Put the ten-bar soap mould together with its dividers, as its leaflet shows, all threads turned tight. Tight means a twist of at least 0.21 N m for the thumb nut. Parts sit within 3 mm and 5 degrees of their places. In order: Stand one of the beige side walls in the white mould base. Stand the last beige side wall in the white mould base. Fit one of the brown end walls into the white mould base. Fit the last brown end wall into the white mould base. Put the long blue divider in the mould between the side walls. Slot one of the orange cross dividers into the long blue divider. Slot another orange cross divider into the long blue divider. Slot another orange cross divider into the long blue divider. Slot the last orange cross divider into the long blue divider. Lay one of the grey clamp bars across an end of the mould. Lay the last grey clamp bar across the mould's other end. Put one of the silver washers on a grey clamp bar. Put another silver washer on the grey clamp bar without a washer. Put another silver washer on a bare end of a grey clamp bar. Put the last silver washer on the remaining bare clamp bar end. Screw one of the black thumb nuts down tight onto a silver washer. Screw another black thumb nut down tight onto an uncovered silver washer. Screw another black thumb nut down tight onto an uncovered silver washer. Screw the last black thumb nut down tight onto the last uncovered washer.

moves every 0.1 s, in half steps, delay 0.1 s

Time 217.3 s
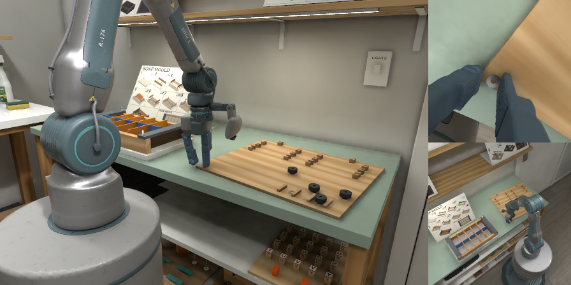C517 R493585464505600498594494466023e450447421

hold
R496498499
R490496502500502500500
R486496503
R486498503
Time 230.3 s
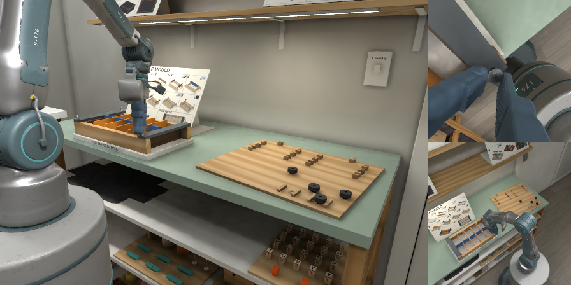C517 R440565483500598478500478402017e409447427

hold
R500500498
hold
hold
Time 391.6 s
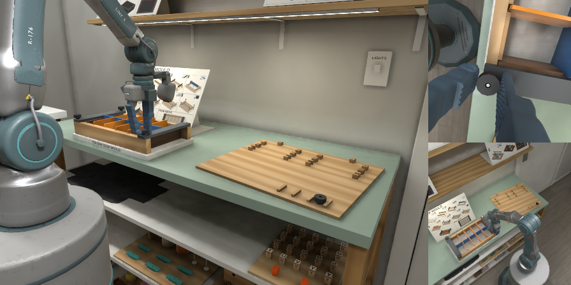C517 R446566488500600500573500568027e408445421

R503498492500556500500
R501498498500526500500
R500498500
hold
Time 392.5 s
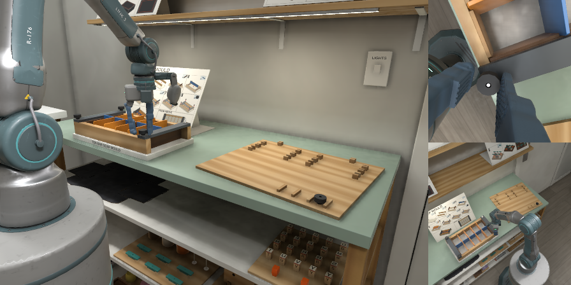C517 R447566487500600500595500530036e408445420

R499484497
R501462498
R516450490501486498500
R537456474501466498500
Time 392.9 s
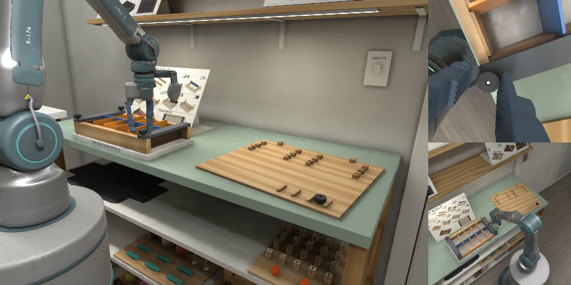C517 R447562486500600501595500530036e407445417

R564474455500442500500
R586488437499420502500
R600498426500406500500
R604500422498402499500
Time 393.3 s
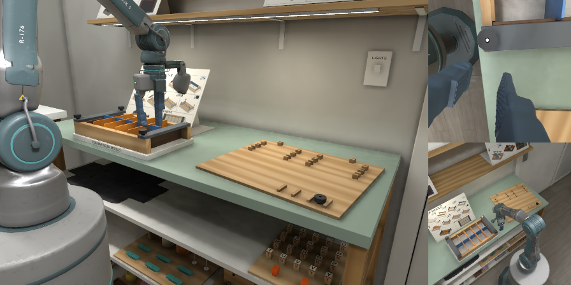C517 R461557477499600501572500569036e409445414

R604500422499402498500
R605502422499402498500
R607502422499400498500
R604502422500400498500
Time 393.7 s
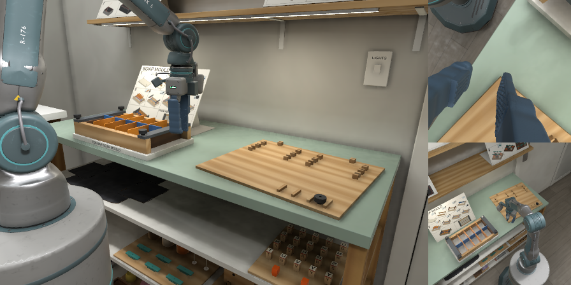C517 R480558463499600501520499598036e414445414

R604500421498402498500
R605502421498402498500
R606502422499400497500
R604502422499400497500
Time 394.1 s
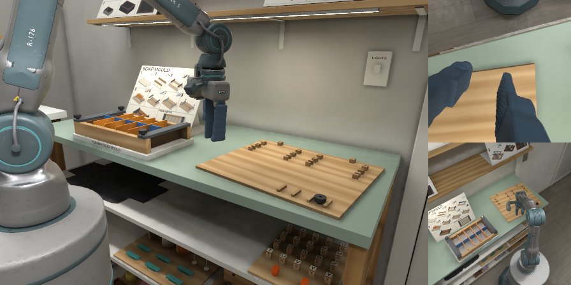C517 R504558446499600501445498583036e430449414

R604500422500402497500
R605500422499402498500
R605502422498402497500
R606502424499402496500
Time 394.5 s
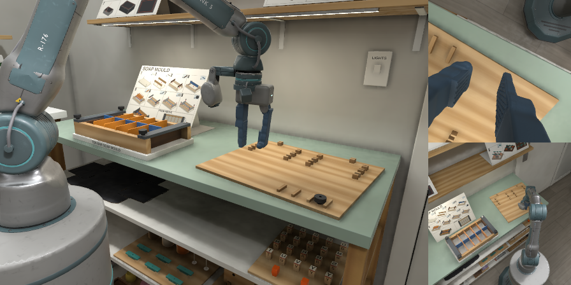C517 R526559430499600501404498528036e444455411

R605500424500402498500
R604500423500400498500
R602510424500402498500
R598524428499408497500
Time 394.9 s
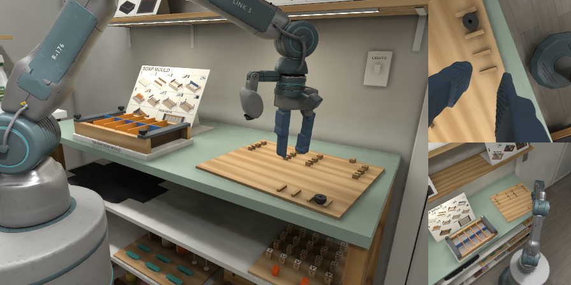C517 R545559417499600501405499468036e457462408

R576550444499428497500
R542578469500460497500
R511582489499486496500
R500562500
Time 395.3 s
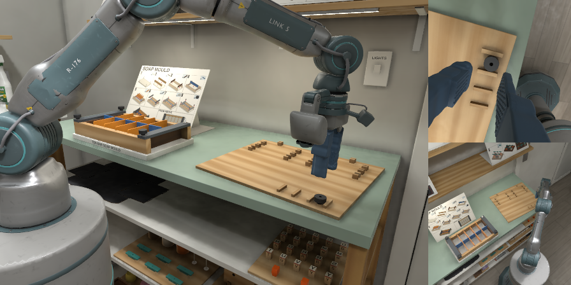C517 R561569405499600501433500426036e471474403

R499534501
R497512500500500500500
hold
hold
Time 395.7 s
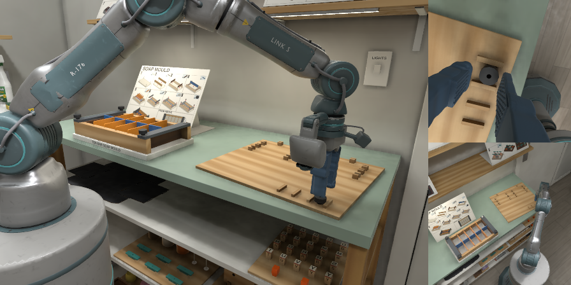C517 R561578405500600500434500425036e473476403

R497498500
hold
hold
R497498500
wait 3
R497512500
R496526501
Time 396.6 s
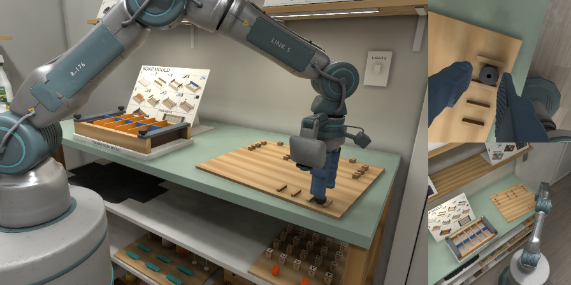C517 R561578405500600500434500425036e473477404

R500526506
R506512510
R517500519
R524498530
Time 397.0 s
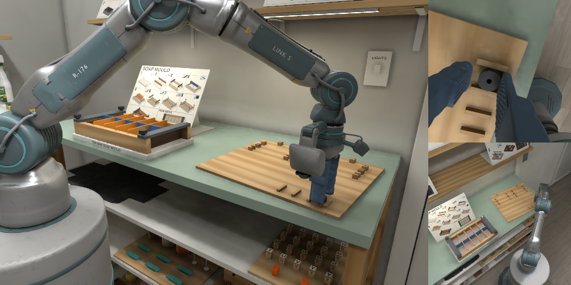C517 R561583407499600500434500425036e475479404

R528498534
R526498535
R524496530
R518496524
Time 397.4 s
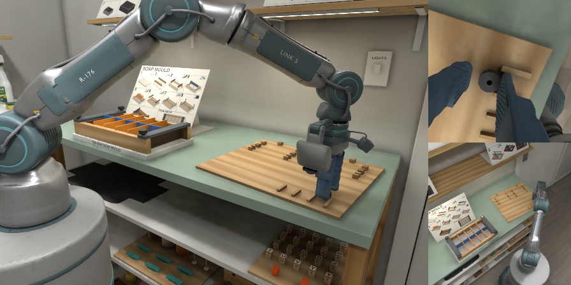C517 R568583414499600500434500425036e480485408

hold
R501496504
hold
hold
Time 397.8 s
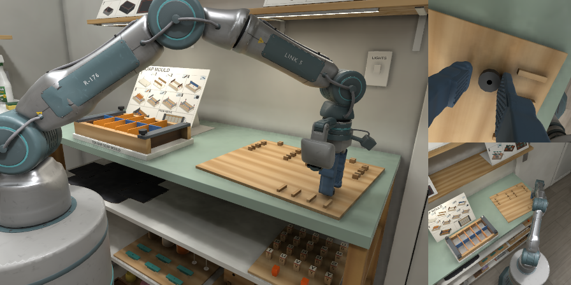C517 R570583417500600500434500425036e481486409

hold
hold
R497506497
R495512497500500500464
R495510497
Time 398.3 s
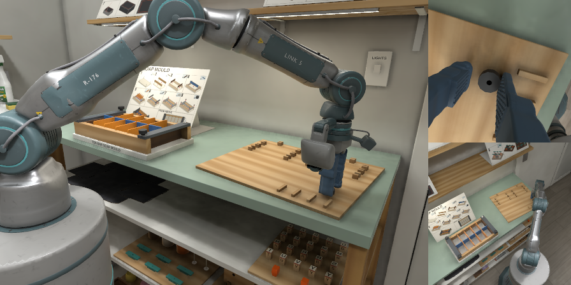C517 R570584416499600500434500425036e481486409

hold
hold
R497494500
R497474500
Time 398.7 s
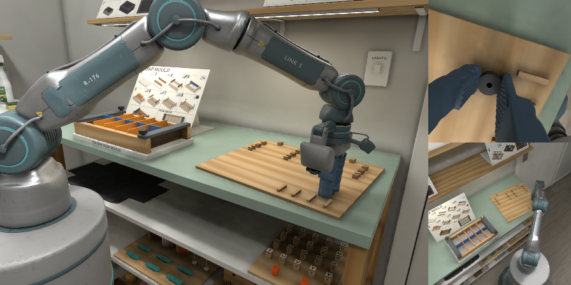C517 R569585416499600500434500425025e481486409

R494454502
R476446521501490499500
R456454547500480500500
R436466573500470500500
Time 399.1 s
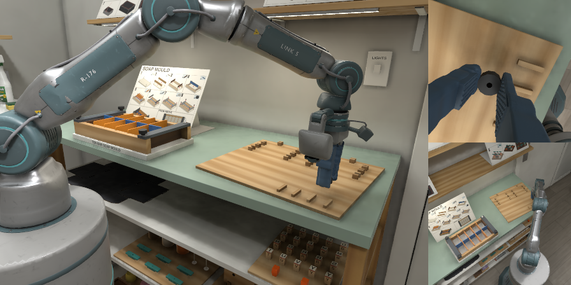C517 R565576421500600500439500421025e476480411

R424476587500466500500
R417480591500464500500
R417480592500464500500
R417480592501464502500
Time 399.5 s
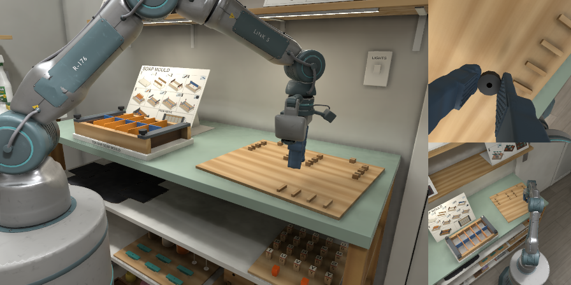C517 R550572439501600500460500408025e464470418

R418482593501462502500
R419480593501462502500
R418480592501462502500
R417480591502464502500
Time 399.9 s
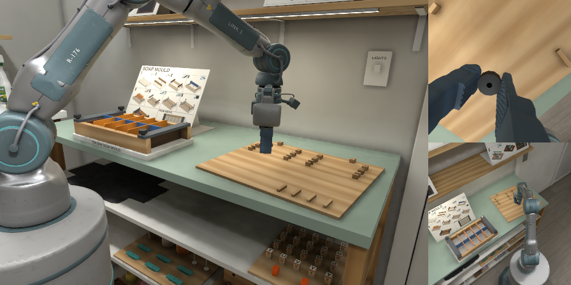C517 R534569458500600499486499401025e454463426

R417482593502464502500
R419480593502464500500
R420480593500462500500
R417480592502462502500
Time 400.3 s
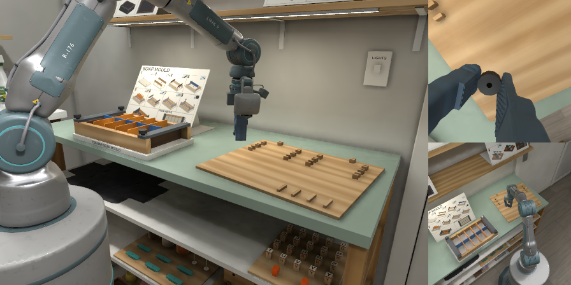C517 R517565477501600499512499401025e444459432

R419482593502464502500
R419480593502464500500
R419482593502464500500
R417480593502462501500
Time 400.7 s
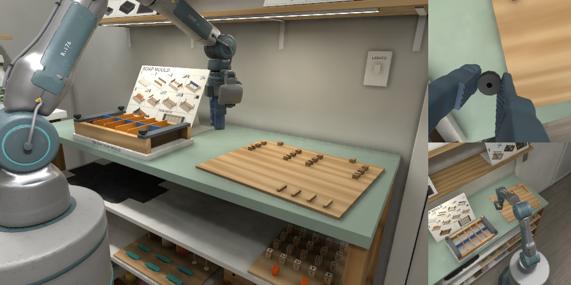C517 R503563494501600500534499406025e439458436

R418482592501462503500
R419482594502464501500
R421488591502464501500
R427492582502468501500
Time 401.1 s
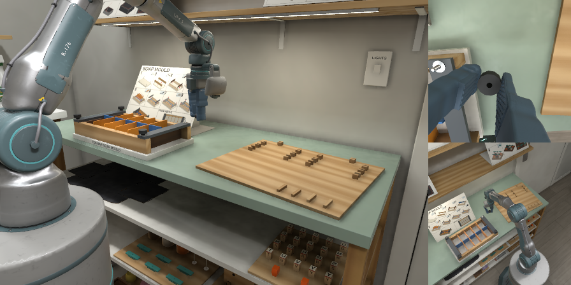C517 R484559516500600500560500420025e431459446

R441496566502474501500
R462502542502484501500
R480506519501492501500
R493506504
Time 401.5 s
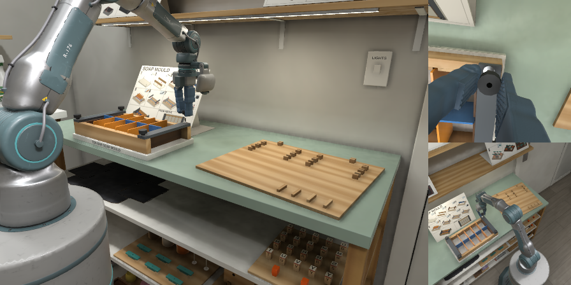C517 R476560526500600500570500429025e429461451

hold
hold
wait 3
R500496497
hold
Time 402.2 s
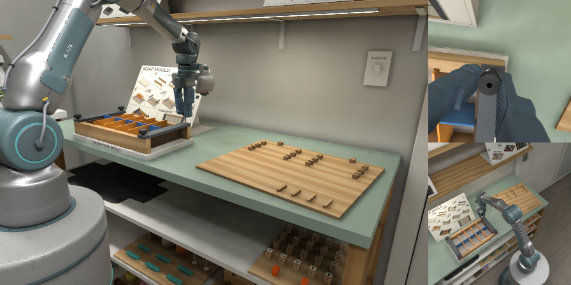C517 R476560526500600500570501429025e429461451

hold
hold
R499506499
R499514499
R497522497
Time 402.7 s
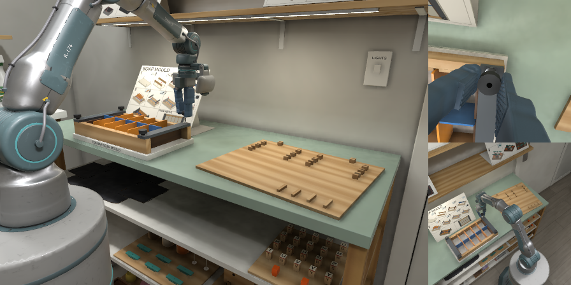C517 R476561526500600500570501429025e429461451

R497520497500504497500
R497518497499524499500
R496506496500550500500
R492498493502582501500
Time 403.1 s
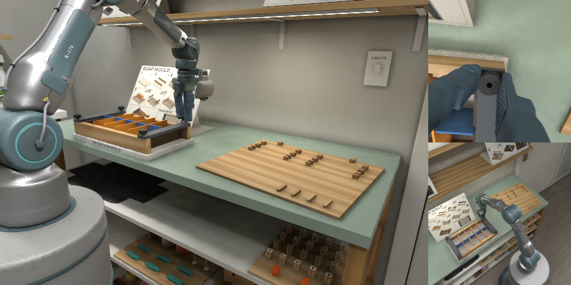C517 R475565525500600500562500422025e429462452

R489496495502604501500
R488496497500614500500
R488496499500616500500
R488496501502618500500
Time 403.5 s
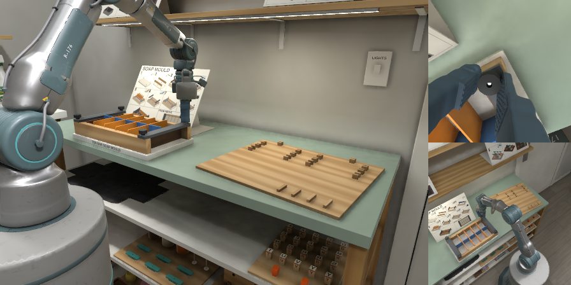C517 R473565525500600500495500400025e428461451

R488496502502618500500
R489496504500616500500
R492496505501616502500
R494496508501618501500
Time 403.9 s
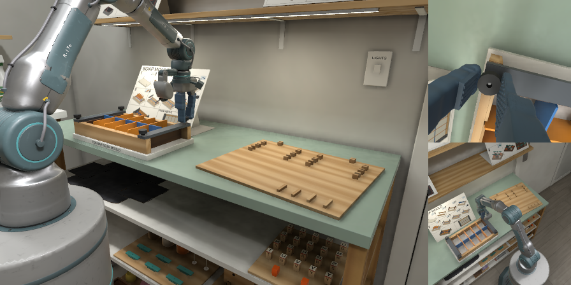C517 R471565526500600500424500435025e427461451

R496496509500618500500
R498496510500616500500
R501496508502616500500
R504496508502616500500
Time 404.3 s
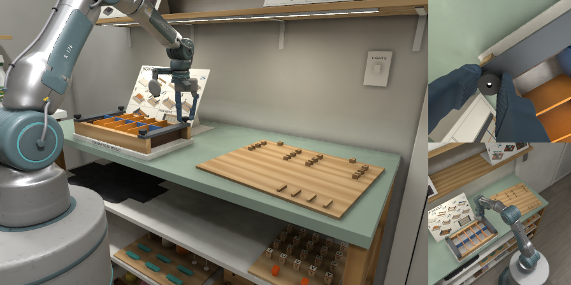C517 R470565528500600500400500502025e427462453

R506496507502616500500
R507496506502616499500
R509496506500616500500
R511498502500618500500
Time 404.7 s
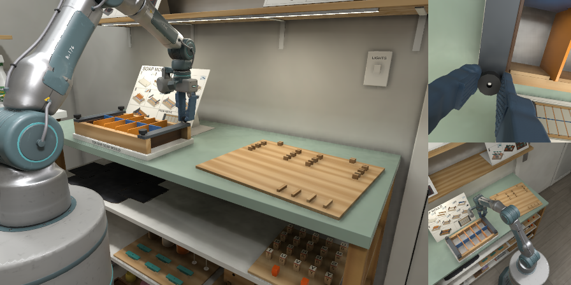C517 R472565530500600501433499574025e428463454

R512498500501618498500
R511496497501616498500
R511496495500616498500
R511496493500616500500
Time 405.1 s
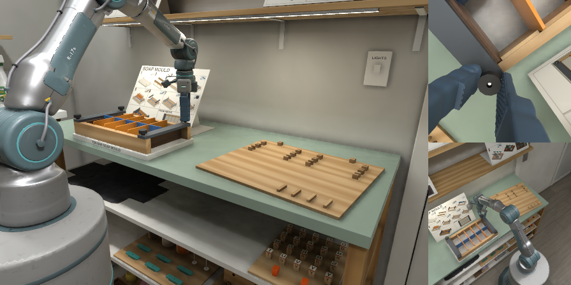C517 R474565531500600501510499600025e429464455

R510498491500616500500
R508498489499616498500
R505498488499616498500
R504496485500616500500
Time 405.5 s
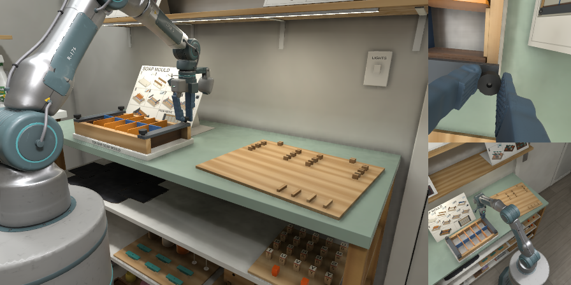C517 R476565530500600501585499552025e430463454

R502496486498612499500
R499496487498594500500
R498496490500572500500
R499496494500540500500
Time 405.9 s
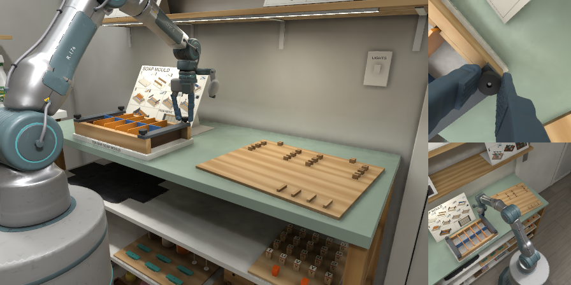C517 R477565527501600500598500482025e430463453

hold
hold
R499496498500500500500
hold
hold
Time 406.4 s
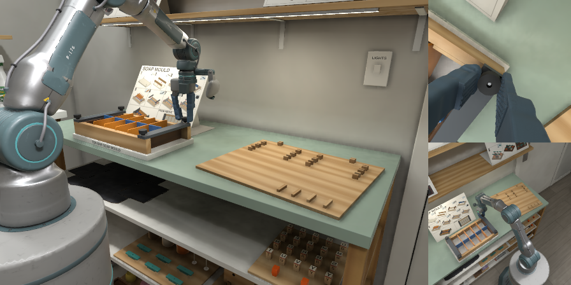C517 R477565527500600500596500471025e430463453

R499496498500500500513
hold
hold
hold
R500498500500494500500
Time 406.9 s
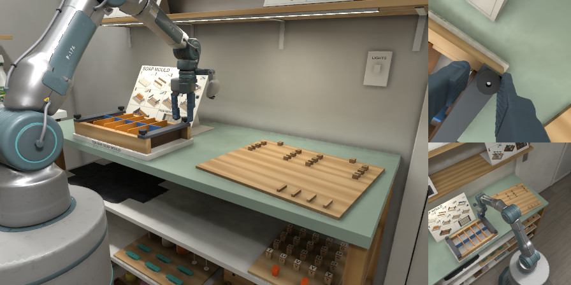C517 R477565527500600500596500470038e430463453

R501498502500472500500
R504498505500444500500
R502496510500416500500
R497496512500396500500
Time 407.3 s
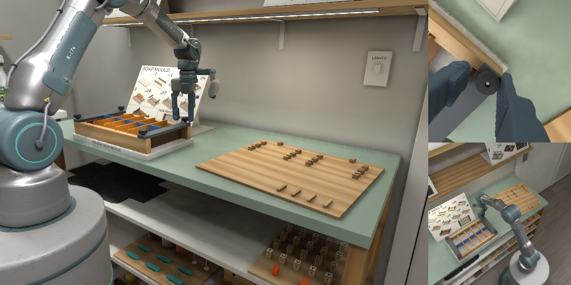C517 R478565528500600500600500497038e431463454

R493498514500386500500
R491498512500384500500
R488498510500384500500
R487498507501384498500
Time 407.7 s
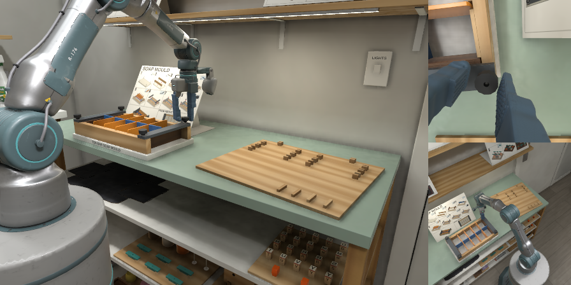C517 R477565530500600500579500561038e431464455

R484498506502384499500
R483496502500384500500
R483496499500386500500
R484498495500386500500
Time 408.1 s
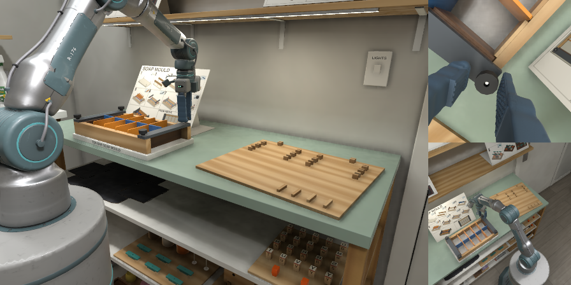C517 R474565532501600501498499600038e429464455

R483498492500384500500
R484498491500384500500
R486496488499384502500
R491496486499384501500
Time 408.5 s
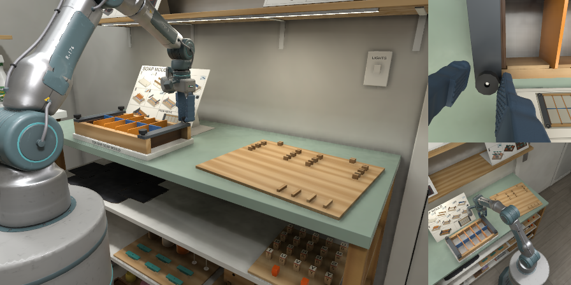C517 R471565531501600501433500574038e427462454

R494498485500384500500
R494498483500386500500
R498498482500386498500
R502496482498384498500
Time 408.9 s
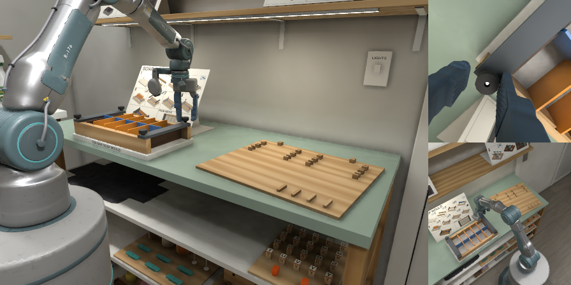C517 R470565528500600501400500502038e427461452

R505498485498384500500
R508498486500384500500
R511498488500384500500
R513496490500384500500
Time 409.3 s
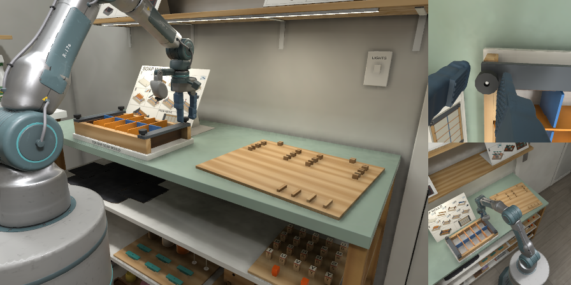C517 R471565525500600501438501421038e427460450

R513498494499386498500
R514498497499388498500
R510498500500404500500
R506496504500428500462
